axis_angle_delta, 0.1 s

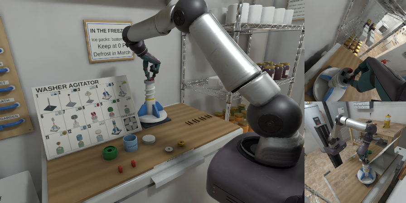R 634 -101 260, 2 3 -100, -22 -98 -3, 3, tips 15 34 124, 16 57 125, 7 45 63, -10 42 56, -22 42 51. Base. Camera -32 487 432, 71 -63 -33, -67 -74 -4

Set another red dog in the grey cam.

position: 0.0 0.0 -0.1; rotation: -0.63 -0.50 -0.60 0.1; thumb: 0.0 -0.2 0.0; index: 0.0 0.2 0.0; middle: 0.0 0.0 0.0; ring: 0.0 0.0 0.0; little: 0.0 0.0 0.0
base: 0.0 0.0 0.0
